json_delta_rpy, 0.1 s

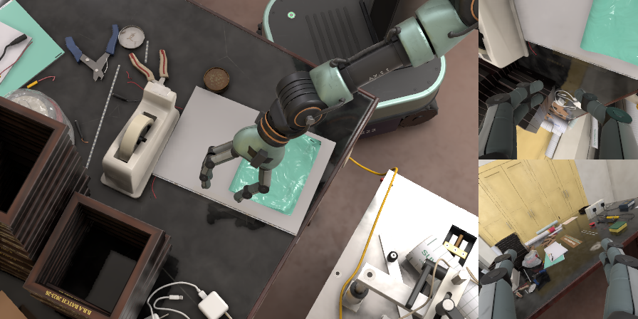R 509 -253 283, 90 43 -7, 36 -83 -41, 126, tips 0 -75 146, 12 74 147, -12 74 147. L 482 514 110, 61 22 -76, -72 54 -42, 48, tips 0 34 146, 12 -31 146, -12 -31 147. Camera 559 935 1453, -8 -32 -94, -97 25 0

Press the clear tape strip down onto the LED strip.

{"right": {"position": {"x": 0.3, "y": -0.3, "z": -0.2}}, "left": {"position": {"x": 3.8, "y": -2.4, "z": 9.3}, "grip": 0.37}}
